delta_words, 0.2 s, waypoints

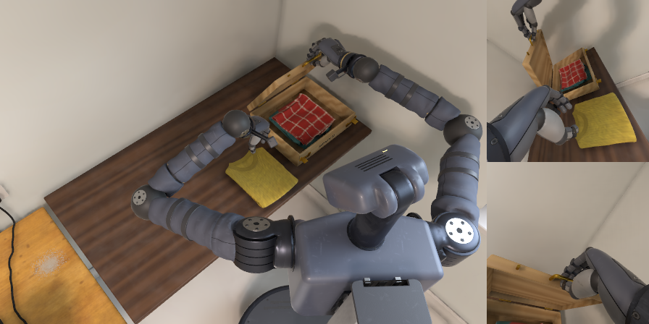R 257 931 1057, -38 82 43, -38 -56 74, 0, tips 15 38 124, 21 52 125, 4 54 125, -13 61 122, -28 50 109. L 82 1044 789, 0 100 0, -54 0 -84, 34, tips 15 -22 124, 21 -72 125, 4 -72 125, -13 -72 122, -28 -74 109. Base. Camera 1266, 3 82 57, 100 -4 0

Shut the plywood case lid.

R right 13 down 7 near 15 tipaway 1 tipleft 1 close 1t502513495i500498499m501494497r501498499l503499500 L up 1 near 1 tipaway 0t500500500i500500500m500500500r500500501l500500500 B500500500
